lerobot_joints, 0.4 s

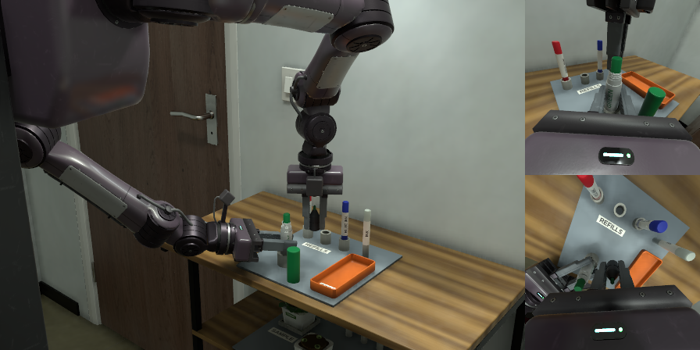R joints 79 27 -118 71 -56 0 -69, 522 -192 96, 0 0 -100, 42 -91 0, 20. L joints 16 1 -68 46 17 22 -154, 486 -151 57, 67 -72 -17, -73 -68 -1, 23. Torso joints 944. Base. Camera -541 -726 639, 80 50 -34, 52 -85 -1
{"right_j1.pos": 78.7, "right_j2.pos": 27.2, "right_j3.pos": -117.5, "right_j4.pos": 71.0, "right_j5.pos": -55.7, "right_j6.pos": 0.0, "right_j7.pos": -68.7, "right_grip.pos": 19, "left_j1.pos": 16.1, "left_j2.pos": 1.1, "left_j3.pos": -67.7, "left_j4.pos": 46.5, "left_j5.pos": 17.5, "left_j6.pos": 22.1, "left_j7.pos": -154.5, "left_grip.pos": 21, "t1.pos": 944.3, "forward.pos": 0.0, "left.pos": 0.0, "turn_left.pos": 0.0}

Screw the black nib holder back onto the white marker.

{"right_j1.pos": 84.0, "right_j2.pos": 28.5, "right_j3.pos": -119.8, "right_j4.pos": 78.2, "right_j5.pos": -56.7, "right_j6.pos": 0.8, "right_j7.pos": -80.3, "right_grip.pos": 0, "left_j1.pos": 16.0, "left_j2.pos": 1.2, "left_j3.pos": -67.7, "left_j4.pos": 46.6, "left_j5.pos": 17.4, "left_j6.pos": 22.0, "left_j7.pos": -154.5, "left_grip.pos": 0, "t1.pos": 944.2, "forward.pos": 0.1, "left.pos": 0.1, "turn_left.pos": 0.0}
